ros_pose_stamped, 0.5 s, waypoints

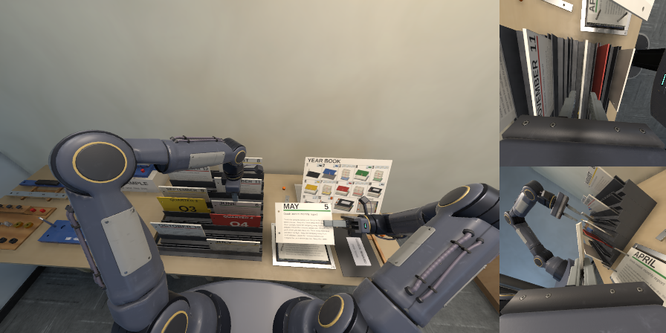R 365 -267 1006, 3 100 -9, 55 -9 -83, 5. L 443 79 1047, -1 0 -100, -100 0 1, 26. Base. Camera 54 3 1595, 71 4 -70, 5 -100 0
right_pose: {position: {x: 0.3646, y: -0.2671, z: 1.0062}, orientation: {x: -0.711, y: -0.204, z: -0.203, w: 0.642}}
right_gripper: {position: 0.0046}
left_pose: {position: {x: 0.4430, y: 0.0793, z: 1.0466}, orientation: {x: 0.706, y: -0.708, z: -0.004, w: 0.003}}
left_gripper: {position: 0.0256}
base: {forward: 0.0000, left: 0.0000, turn_left: 0.000}

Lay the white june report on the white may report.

right_pose: {position: {x: 0.3662, y: -0.2929, z: 0.9672}, orientation: {x: -0.755, y: -0.074, z: -0.072, w: 0.647}}
right_gripper: {position: 0.0000}
left_pose: {position: {x: 0.4433, y: 0.0801, z: 1.0245}, orientation: {x: 0.706, y: -0.708, z: 0.000, w: -0.002}}
